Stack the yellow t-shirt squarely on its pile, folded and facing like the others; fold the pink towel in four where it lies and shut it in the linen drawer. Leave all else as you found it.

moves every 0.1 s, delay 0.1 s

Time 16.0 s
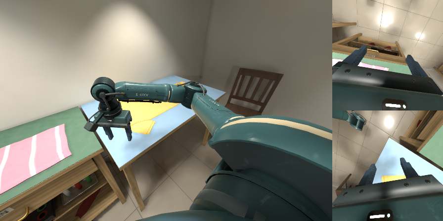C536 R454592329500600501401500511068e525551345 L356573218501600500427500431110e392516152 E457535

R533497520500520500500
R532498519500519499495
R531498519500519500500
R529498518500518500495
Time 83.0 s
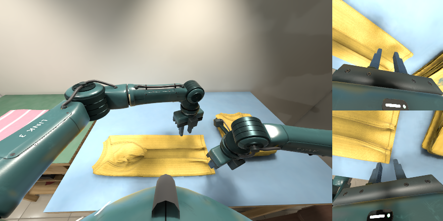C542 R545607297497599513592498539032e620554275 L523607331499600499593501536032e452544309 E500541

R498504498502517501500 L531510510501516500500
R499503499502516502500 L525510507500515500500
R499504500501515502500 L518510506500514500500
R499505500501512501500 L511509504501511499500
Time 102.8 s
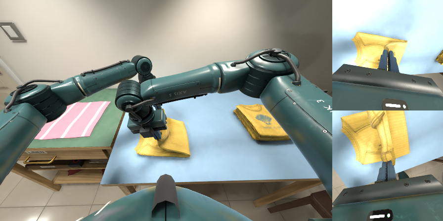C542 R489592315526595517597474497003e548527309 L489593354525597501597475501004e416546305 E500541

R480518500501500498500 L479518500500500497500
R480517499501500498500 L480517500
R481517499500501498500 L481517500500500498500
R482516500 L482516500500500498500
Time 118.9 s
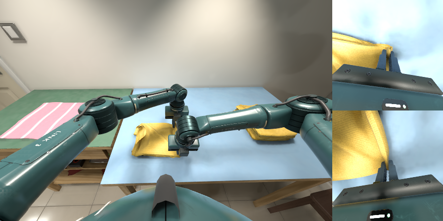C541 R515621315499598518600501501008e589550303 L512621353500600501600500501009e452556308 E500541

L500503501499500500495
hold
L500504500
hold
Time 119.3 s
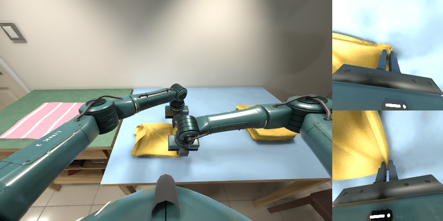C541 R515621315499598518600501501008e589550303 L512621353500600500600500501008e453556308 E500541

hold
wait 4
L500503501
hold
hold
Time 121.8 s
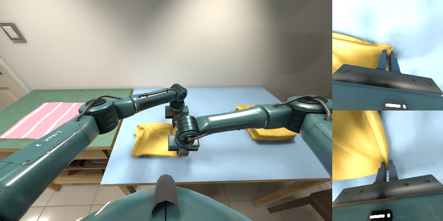C541 R515621315499598518600501501008e589550303 L512621353500600500600500501008e453556308 E500541

L500504501
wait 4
R501504501
hold
R501503500
hold
hold
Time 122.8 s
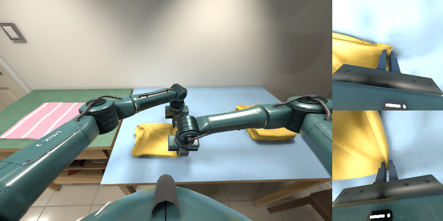C541 R515621315499598518600501501008e589550303 L512621353500600500600500501008e453556308 E500541

hold
hold
L500503500
hold
hold
hold
hold
L499504501
hold
hold
R501504501
hold
R501503500
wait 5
L500503501
R501502500500500499500 L499502501
R500500500 L499500501
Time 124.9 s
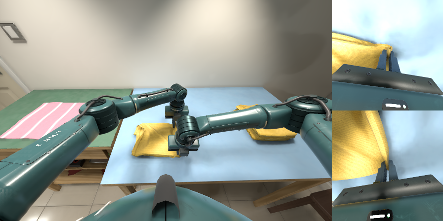C541 R515621315499598518600501501008e589550303 L512621353500600500600500501008e453556308 E500541

R499499500 L498498501
R499496500 L498496501
R498493499 L497494501501499500500
R496491499500499499500 L496491500
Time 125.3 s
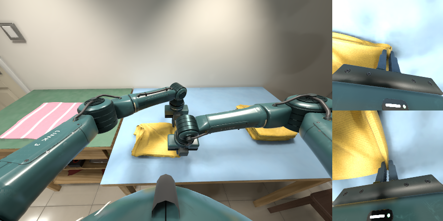C542 R514619315500598518600500501008e588549303 L512620353500600500600500501008e452555308 E500541

R494489499 L495488500
R491484500 L492484500
R489479500 L490480500
R485475500 L486474500
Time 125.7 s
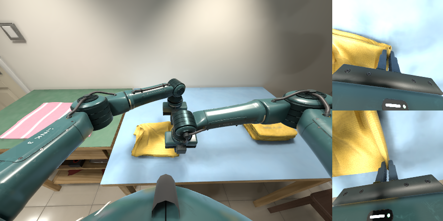C542 R511614315500598518600499502008e586547305 L509614353500600501600500502008e448553309 E500541

R482472500 L484471500
R481469500 L482469500
R482469499 L483469499
R484470499 L485469499
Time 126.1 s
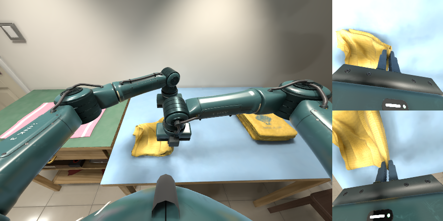C542 R504601315500598518600499502008e580542307 L502602353500600501600500502008e441548310 E500541

R485471500 L487472499
R487473500499500500500 L488473500
R489474500 L490474500e491484500
R490475500e491485501 L491475500
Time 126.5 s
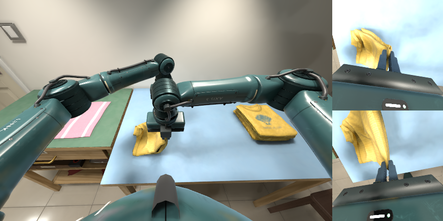C542 R498590315500599517600499502008e574535309 L497590353500600501600500502008e435543310 E500541

R491476500e491482500 L492476499
R492477500e492485500 L492476500
R492479499 L493478500
R493479500 L494479500
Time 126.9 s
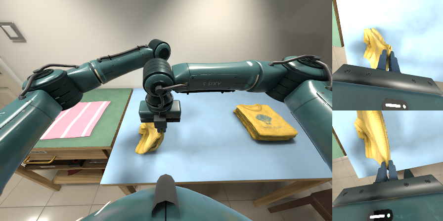C542 R495579315500599517600499502008e570529309 L493580353500600501600500502008e433536310 E500541

R494481500 L495481499
R495483500 L495482500
R496486500 L496485500
R498491500 L498491500
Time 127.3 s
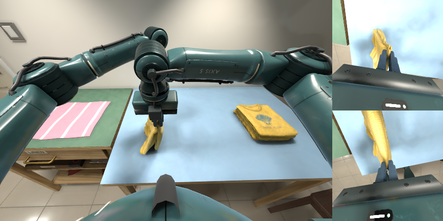C541 R492572315500599517600499502008e567525309 L491572353500600500600500502008e431532309 E500541

hold
hold
hold
R500500500
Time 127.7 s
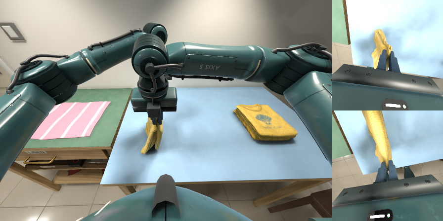C542 R492570314500599517600499502008e567524309 L491570353500600500600500502008e431531309 E500541

R500499500
R500495500e500495500 L500496500e500496500
R500489500e500488500 L500489500e500488500
R500482500e500481500 L500481500e500481500
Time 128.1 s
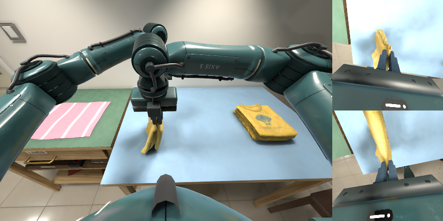C542 R492570314500599517600499502008e567524309 L491570352500600500600500502008e431532309 E500541

R500476499e500477500 L500475500e500477500
R500470500e500473499 L500471500e501474500
R500473500e500475499 L500473500e501475500
R500480500e500480500 L500480500e500480500
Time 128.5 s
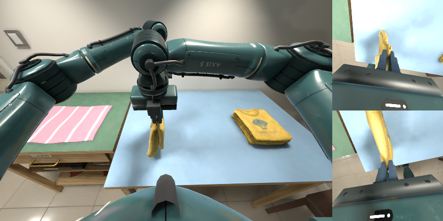C542 R492568315500599517600499502008e567524308 L491568353500600501600500502008e432531309 E500541

R500480500e500480500 L500481500e500480500
R500481500e500481500 L500481500e500480500
R500481500e500482500 L500481500e500481500
R500482500e500482500 L500482500e500482500
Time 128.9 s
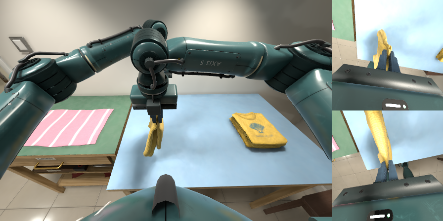C541 R492568315500599517600499502008e566522308 L491568353500600500600500502008e432530309 E500541

R500482500e500482500 L500482500e500482500
R500483500e500482500 L500483500e500483500
R500484500e500483500 L500483500e499483500
R500488500e500485501 L500488500e499485500
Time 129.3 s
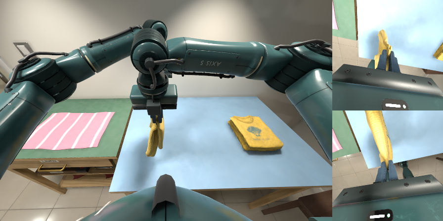C542 R492568315500599517600499502008e566523308 L491568353500600500600500502008e432531309 E500541

hold
hold
hold
hold
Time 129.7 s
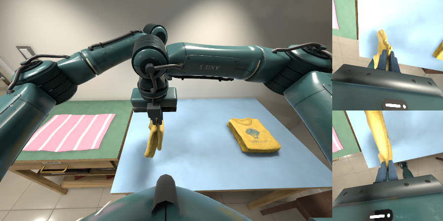C542 R492570314500599517600499502008e567523309 L491570353500600500600500502008e431531309 E500541

L500498500
hold
hold
hold
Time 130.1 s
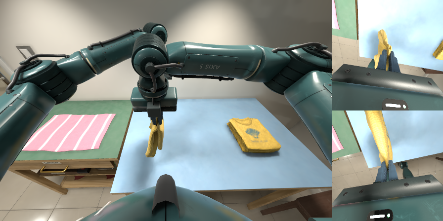C542 R492570315500599517600499502008e567523309 L491570353500600500600500502008e431531309 E500541

hold
hold
hold
hold
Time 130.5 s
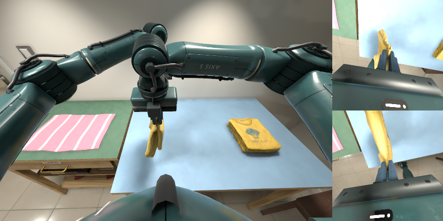C542 R492570315500599517600499502008e567523309 L491570353500600500600500502008e431531309 E500541

hold
R500499499501496500500 L495499499500497500500
R499499497501493501500 L491499498500494500500
R499499497500491501500 L487499497499491500500
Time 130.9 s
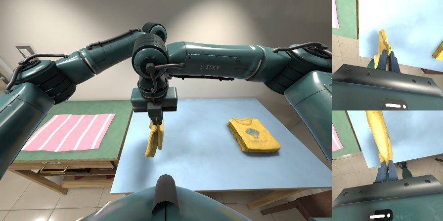C542 R492570314499598518600500507008e567523309 L489570352500600501600500506008e429531309 E500541

R500499498500489500500 L486499496499489500500
R500499498500488500500 L485499496500488500500
R500499498500488500500 L484499495500488500500
R500499498500488500500 L483499494500487500500
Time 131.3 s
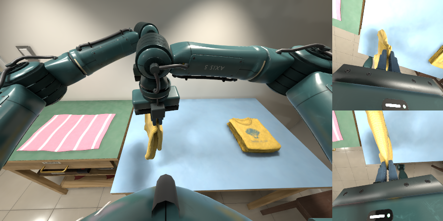C542 R492569313496598517597500523008e569524308 L483569350500600500597500522008e423532308 E500541

R500499499500487500500 L483499494500487500500
R500499499500486500500 L483500493500486500500e480494493
R500499500500485500500 L482500492500485500500e481489493
R500499500500485500500 L481499492500485500500e480493492
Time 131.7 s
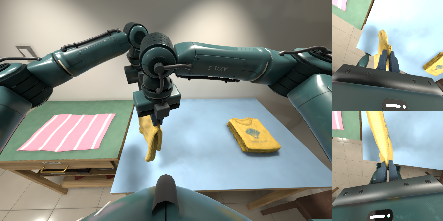C542 R492569313493598517592500539008e570525308 L477570348500600500592500539008e418532306 E500541

R499499500500485500500 L481499491499485500500e481498492
R499499501500484500500 L481499490499484500500e482499492
R499499502499484500500 L481499490500484500500
R498499502499484500500 L482499489500484500500
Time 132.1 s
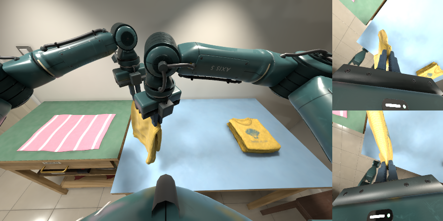C542 R491569313490598515581500559007e571526308 L469569344500600500581500558008e409530302 E500541

R498499503500484500500 L482499488500484500500
R497500503500484500500 L482499488499483500500
R497499503500484500500 L483499488499483500500
R496499503500484500500 L483499488500484500500
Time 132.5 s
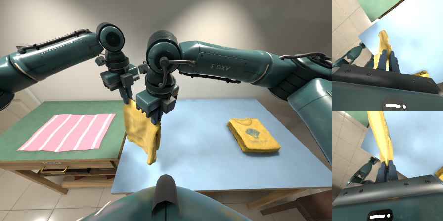C542 R490569314487598511565500576007e572528309 L461569339500600500565500576008e401530298 E500541

R496499504500485500500 L484499487500484500500
R496499505500484500500 L485499487500484500500
R495499505500484500500 L485499487500484500500
R495499505500485501500 L486499487500485500500
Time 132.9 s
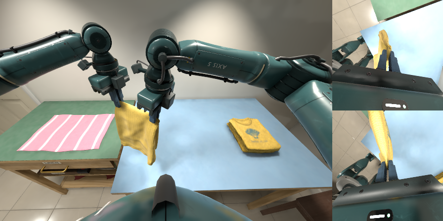C542 R489568316484598508546500589007e571529309 L455569334500600501546499589008e395531293 E500541

R494499505500486501500 L487499487499485500500
R494499505500486500500 L488499487499486500500e487498488
R494499504500486500500 L489499488500487500500e488496488
R494499504500487500500 L489500488500487500500
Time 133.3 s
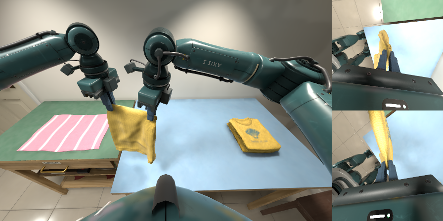C542 R486568318483598504526500597007e569530309 L449568328500600500527500596008e389531288 E500541

R494500504500488500500 L491500488500487500500
R494500505500488500500 L492499489500488500500
R494499505501489500500 L492499490500489500500
R494499504501490500500 L493499491499489500500
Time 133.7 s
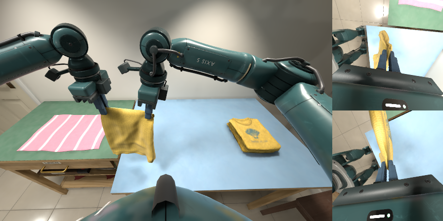C542 R484568320482598501509500600007e566531310 L446568324500600501510499600008e385530284 E500541

R495499503500491500500 L494500492499491500500
R497499502 L497500495500494500500
R499500501500498500500 L499500498
R500500500
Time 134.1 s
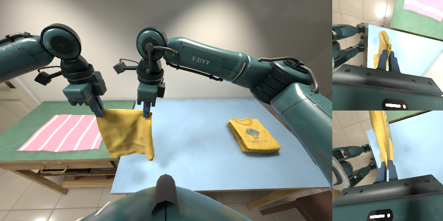C542 R482568321482598500498500600007e564531310 L444568321500600500498500600008e382531281 E500541

hold
hold
hold
B500498500
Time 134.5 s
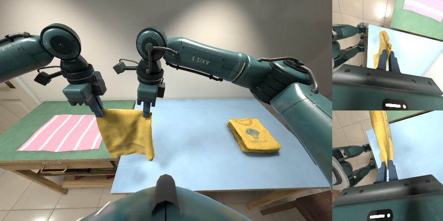C542 R482568321482598500498500600007e564531310 L444568321500600500499500600008e382531281 E500541

B500496500
B501493500
B501490500
B501487500
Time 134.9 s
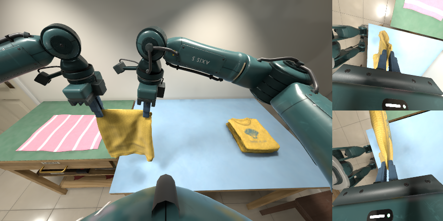C541 R482568321482598500498500600007e564531310 L444568321500600500499500600008e382531281 E500541

B501484500
B502482500
B502479500
L500500500 B503477500
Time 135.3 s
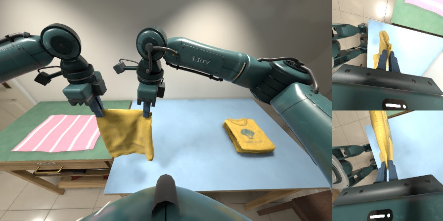C542 R482568321482598500498500600007e564531310 L444568321500600500499500600008e382531281 E500541

B503474500
B503472500
B502470500
B503469500
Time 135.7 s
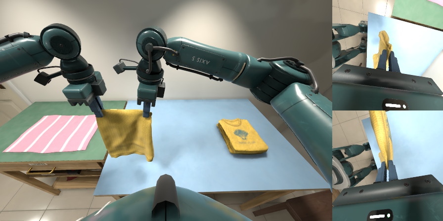C542 R482568321482598500498500600007e562531310 L444568321500600500499500600008e381531281 E500541

B503467500
B504465500
B504463500
B504461500
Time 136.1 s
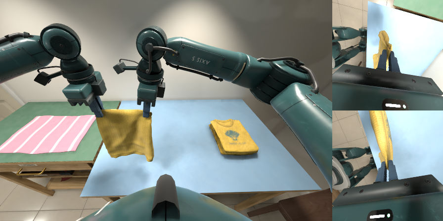C542 R482568321482598500498500600007e564531310 L444568321500600500499500600008e382531281 E500541

B503461500
B503461500
B504460500
B504458500
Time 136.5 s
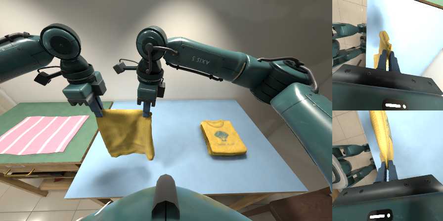C541 R482568321482598500498500600007e562531310 L444568321500600500499500600008e380531281 E500541

B504458500
B504458500
B504459500
B504459500
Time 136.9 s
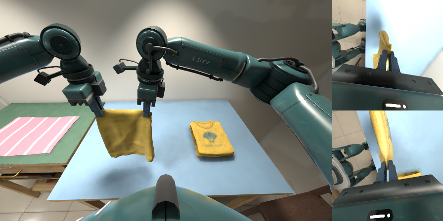C541 R482568321482598500498500600007e562531310 L444568321500600500499500600008e380531281 E500541

B504459500
B504460500
B504461500
B504462500
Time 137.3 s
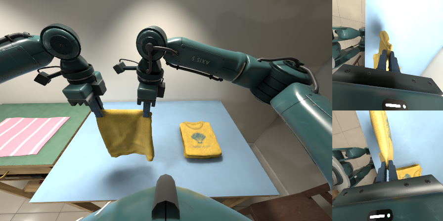C542 R482568321482598500498500600007e562531310 L444568321500600500499500600008e380531281 E500541

B504464500
B503465500
B503466500
B503468500
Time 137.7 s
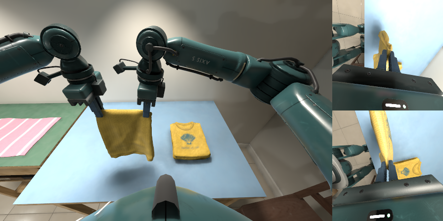C542 R482568321482598500498500600007e562531310 L444568321500600500499500600008e380531281 E500541

B503470500
B503472500
B502474500
B502477500
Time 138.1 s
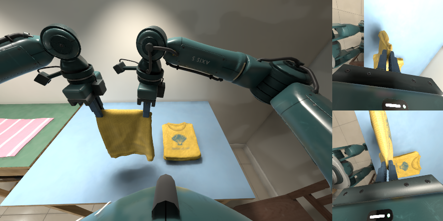C542 R482568321482598500498500600007e564531310 L444568321500600500499500600008e382531281 E500541

B502480500
B502482500
B502484500
B501487500
